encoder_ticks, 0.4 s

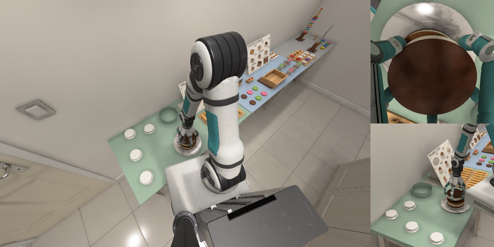R joints -5 23 141 1 15 0, 380 31 101, 0 0 -100, 100 8 0, 118, tips 0 -68 147, 65 -21 147, 39 53 147, -40 55 147, -63 -21 147. Torso joints 756. Base. Camera 7 165 888, 51 -17 -84, -31 -95 0
1988,2312,3657,2060,2222,2044,118,0,-68,147,65,-21,147,39,53,147,-40,55,147,-63,-21,147,756,0,0,2048

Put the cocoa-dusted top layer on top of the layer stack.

1995,2315,3665,2042,2213,2073,104,0,-59,147,50,-17,147,30,41,146,-31,43,147,-49,-16,146,756,0,0,2048
